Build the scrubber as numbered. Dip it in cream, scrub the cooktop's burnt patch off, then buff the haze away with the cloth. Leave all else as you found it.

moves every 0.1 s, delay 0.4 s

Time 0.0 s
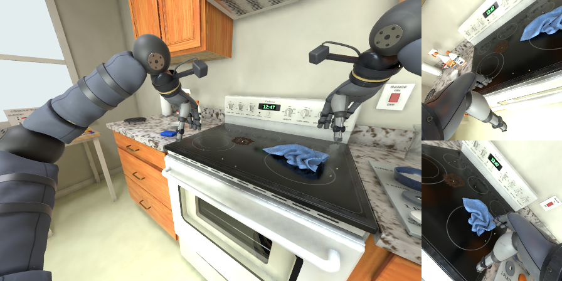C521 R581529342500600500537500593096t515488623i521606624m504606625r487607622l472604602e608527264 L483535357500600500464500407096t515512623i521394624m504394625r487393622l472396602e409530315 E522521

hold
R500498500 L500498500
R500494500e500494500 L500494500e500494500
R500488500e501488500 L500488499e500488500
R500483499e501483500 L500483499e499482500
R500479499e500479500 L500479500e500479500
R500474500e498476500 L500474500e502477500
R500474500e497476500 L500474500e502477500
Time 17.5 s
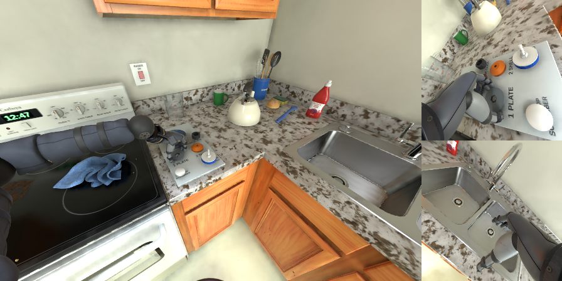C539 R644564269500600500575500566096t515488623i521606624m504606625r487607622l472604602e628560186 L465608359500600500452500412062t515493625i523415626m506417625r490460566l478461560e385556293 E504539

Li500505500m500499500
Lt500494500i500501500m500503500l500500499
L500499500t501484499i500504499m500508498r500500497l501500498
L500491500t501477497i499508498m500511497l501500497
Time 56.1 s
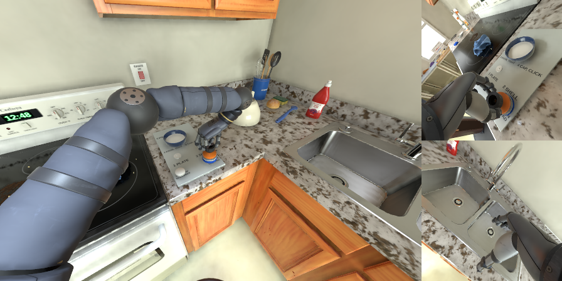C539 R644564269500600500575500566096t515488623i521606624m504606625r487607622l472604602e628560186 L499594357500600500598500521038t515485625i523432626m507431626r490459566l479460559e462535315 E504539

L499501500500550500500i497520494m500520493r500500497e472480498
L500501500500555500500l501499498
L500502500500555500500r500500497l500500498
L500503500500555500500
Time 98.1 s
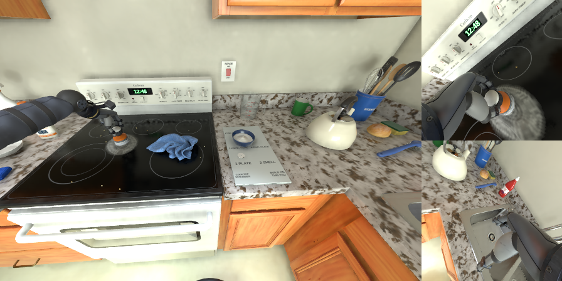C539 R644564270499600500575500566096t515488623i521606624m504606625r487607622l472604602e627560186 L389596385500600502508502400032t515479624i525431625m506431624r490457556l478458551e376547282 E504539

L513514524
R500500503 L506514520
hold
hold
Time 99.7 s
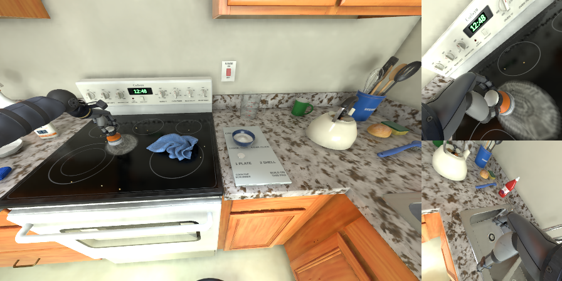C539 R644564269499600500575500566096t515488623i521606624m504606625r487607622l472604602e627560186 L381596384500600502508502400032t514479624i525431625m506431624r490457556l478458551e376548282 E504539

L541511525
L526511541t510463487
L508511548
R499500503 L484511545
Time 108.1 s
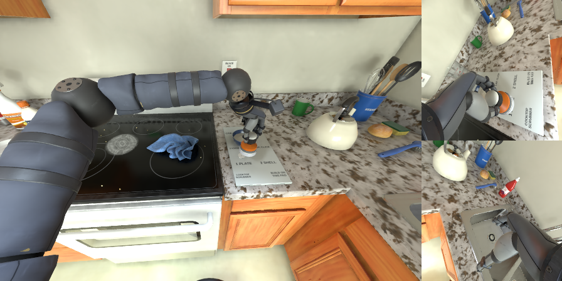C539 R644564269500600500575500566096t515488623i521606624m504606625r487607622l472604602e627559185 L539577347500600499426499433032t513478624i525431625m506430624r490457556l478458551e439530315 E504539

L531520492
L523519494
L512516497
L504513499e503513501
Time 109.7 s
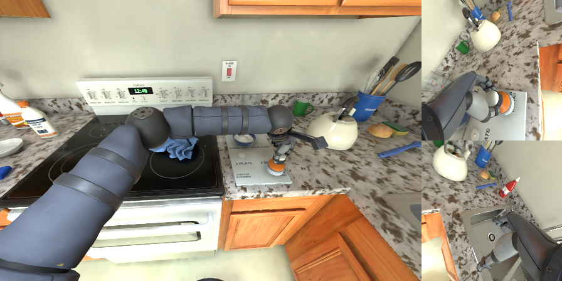C539 R644564269500600500575500566096t515488623i521606624m504606625r487607622l472604602e628559186 L565595341500600500425500434032t513479624i525432625m506431624r490457556l478458551e466545316 E504539

L499498500t500502500i500497500m500497500
L499490500t500503500i500496500m500496500
L499481500t501505499i500494500m500494500r500501502l500501501
L495472501501499500500t501509500i499489501m500489501r500502506l501502505
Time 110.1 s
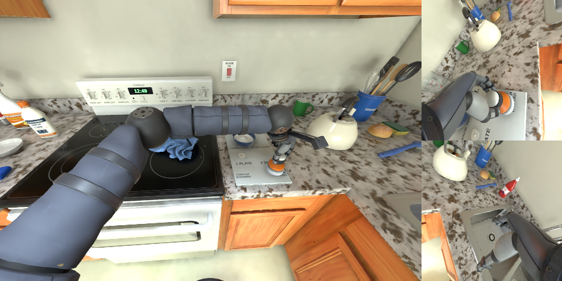C539 R644564269500600500575500566096t515488623i521606624m504606625r487607622l472604602e628559186 L565595341500600499425500433036t513481624i525430625m506429624r490457556l478458551e466545316 E504539

L487469503501496500500t501506500i499491500m500492500r500501505l500501503
L468479509500491500500m500495500l501501505
L450492516499486500500t501500500r500500502l501501504e460490505
L438499520499482500500r500500502e451492504
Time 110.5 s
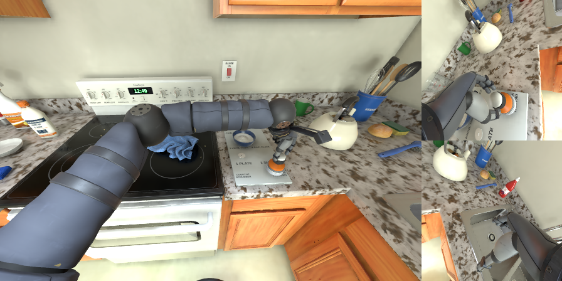C539 R644564269500600500575500566096t515488623i521606624m504606625r487607622l472604602e628559186 L565589341500600500425500433046t514485624i525424625m506423625r490458557l478459552e466543316 E504539

L434500521500481500500r500500502e449494501
L433500520500481500500r500500502l500500501e448494497
L434499520500481501500r500500502
L434499521500481501500
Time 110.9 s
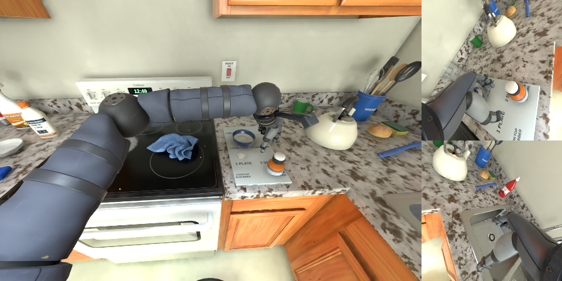C539 R644564269499600500575501566096t515488623i521606624m504606625r487607622l472604602e628560186 L549582346500600500437500422058t514490624i524417625m506417625r490459562l479461558e455538317 E504539

L433501521499481501500r500501501
L434501521499481500500r500501501e459500488
L437501519500482500500e462499486
L443503517500488501500e465503486
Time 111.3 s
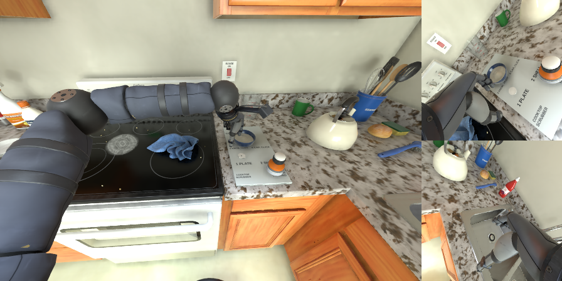C539 R644564269499600500575500566096t515488623i521606624m504606625r487607622l472604602e628560185 L520582355500600500462500407058t515490624i524417625m506417625r490459565l478461559e433536316 E504539

L449505516500494501500e468507486
L451507516e469509485
L452509515e470510484
L454509514e473509484
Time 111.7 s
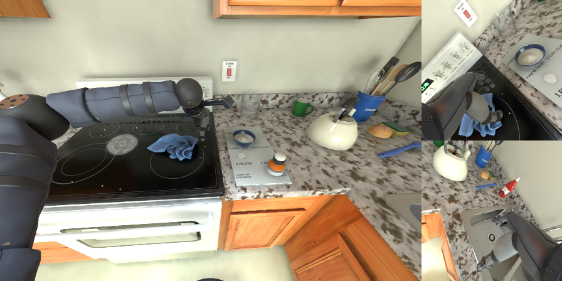C539 R644564269500600500575500566096t515488623i521606624m504606625r487607622l472604602e628560185 L492582364501600500488500401058t515490624i524417625m506417625r490460566l478461559e414536311 E504539

L458508513
L468506510
L479504507
L490502503
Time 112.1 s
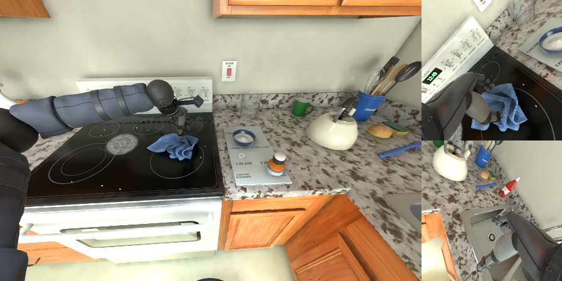C539 R644564269500600500575500566096t515488623i521606624m504606625r487607622l472604602e628560185 L470585370500600500491500400058t515490624i524417625m506417625r490460566l478461559e400540304 E504539

hold
hold
hold
hold
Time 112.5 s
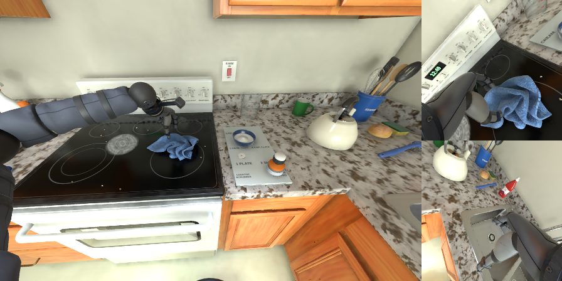C539 R644564269500600500575500566096t515488623i521606624m504606625r487607622l472604602e628559185 L458588374500600500491500400058t515490624i524417625m506417625r490460566l478461559e393543299 E504539

L503509500
L506518501
L507526501
L506528501
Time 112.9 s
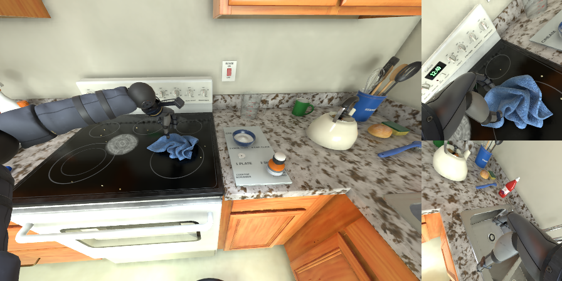C539 R644564269500600500575500566096t515488623i521606624m504606625r487607622l472604602e628559186 L458588374500600500491500400058t515490624i524417625m506417625r490460566l478461559e392543298 E504539

L504527500e501508502
L502524500e500506501
L500520500
L499517500t500495500i500505500m501504500
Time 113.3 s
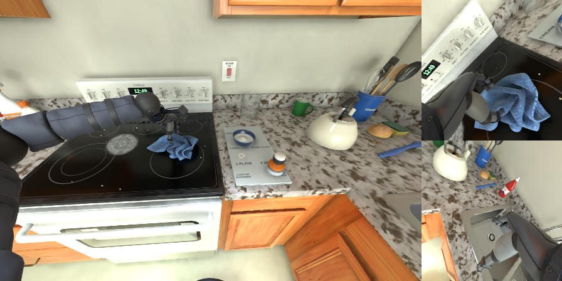C539 R644564269500600500575500566096t515488623i521606624m504606625r487607622l472604602e628559185 L460596374500600500491500400058t515490624i524417625m506417625r490460566l478461559e393546300 E504539

L499510500t500494500
L499507499i500505500m500505500
Lt501495500i500505500m500505500
Li500505500
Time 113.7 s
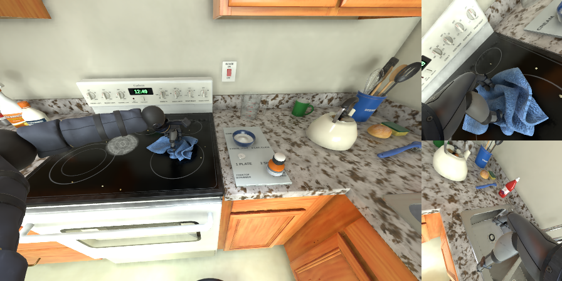C539 R644565270500600500575500566096t515488623i521606624m504606625r487607622l472604602e628560185 L461606375500600500491500400058t515489624i524417625m506417625r490460566l478461559e394550301 E504539

L499506500t501496500i500505500m500504500
Li499504500m500504500
Lt500496500i499504500m500504500
Li500504500m500504500
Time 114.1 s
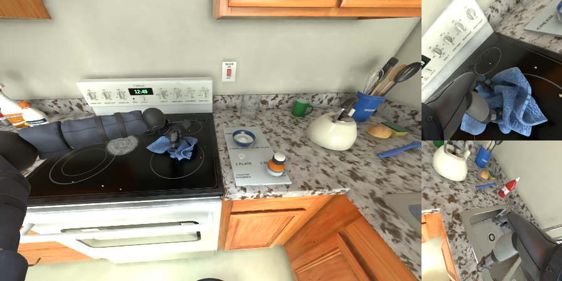C539 R644565270500600500575500566096t515488623i521606624m504606625r487607622l472604602e627560186 L461607375501600501491501400047t514485624i524422625m506423625r490460566l478461559e394551301 E504539

Lt501496500i500504500m500504500
Li500504500m500504500
Li500504500m500504500
Lt500497501m500504501
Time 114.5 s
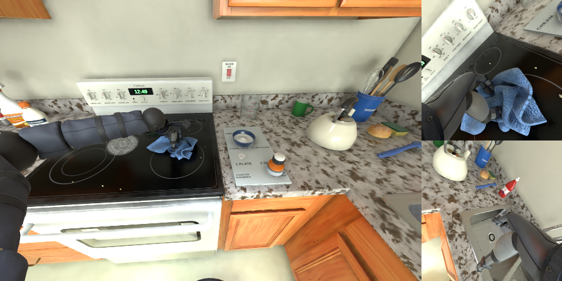C539 R644565270500600500575500566096t515488623i521606624m504606625r487607622l472604602e627560186 L461607375501600501491501400041t514482624i524425625m506427625r490460566l478461559e394551301 E504539

Lt500497501i500504501m500504501
Lt500496500m500505500
Lt501495500i500504500m500506499
Lt501494500i500506500m500506500
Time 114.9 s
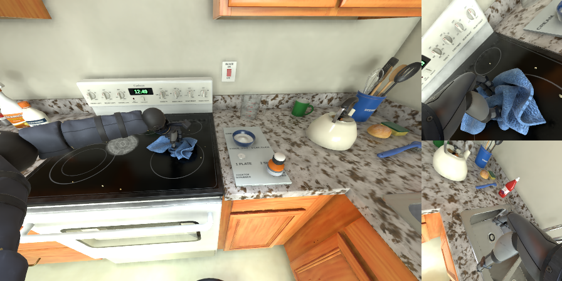C539 R644565270500600500575500566096t515488623i521606624m504606625r487607622l472604602e627560186 L461607375501600501491501400034t515480624i524429625m506432625r490460566l478461559e394551301 E504539

Li500506500m500505500
Lt500495500i500506500m500505500
Lt500494500i500507500m500506500
Lt500494500i500507500m500506500
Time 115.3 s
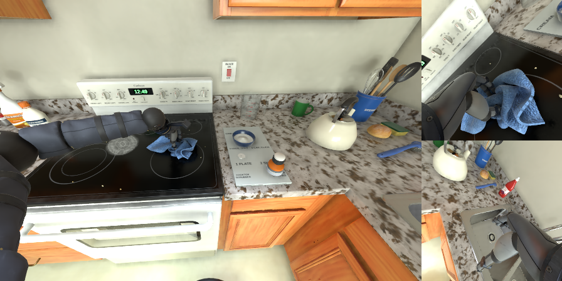C539 R644565270500600500575500566096t515488623i521606624m504606625r487607622l472604602e627560186 L461607375501600501491501400026t515476624i524433626m506438625r490460566l478461559e394551301 E504539

Lt501493499i499508499m500506499
Lt501498499i499503499m500507499
Lm500507499
Lt501494499i499504499m499502499
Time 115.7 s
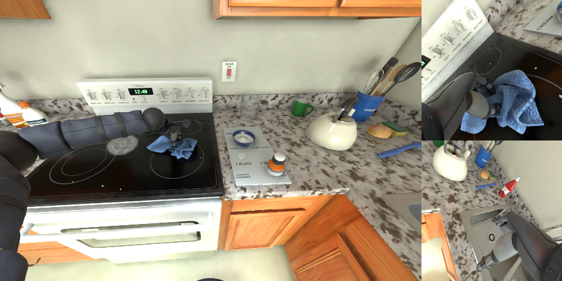C539 R644565270500600500575500566096t515488623i521606624m504606625r487607622l472604602e627560186 L461607375501600501491501400017t514473625i524439626m507444626r490460566l478461559e394551301 E504539

L498499499t502480495i498510497m499507495r500500499l501500499
L498489499t504468489i497516494m498513492r500500497l501500497
L498472500t505463484i497518492m498516490
L498455501i497516493m497517490r500500497l501500497
